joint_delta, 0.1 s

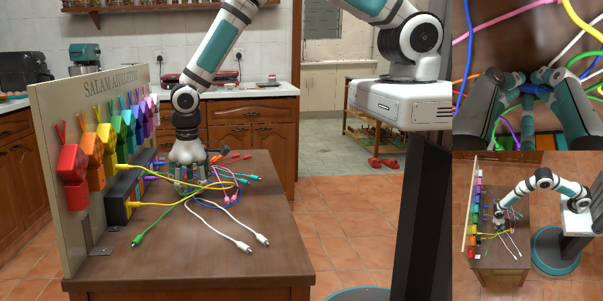R joints -4 51 94 -5 34 -16, 625 31 816, 1 -5 -100, 91 42 -1, 23, tips 0 -19 147, 19 -6 147, 12 16 147, -11 16 147, -19 -6 147. Torso joints 722. Base. Camera 515 908 1184, 1 -96 -28, -100 0 -4

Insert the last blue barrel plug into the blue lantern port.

R502498501502502497491t500505500i497500500m498498500r503496500l505501500 B500500500
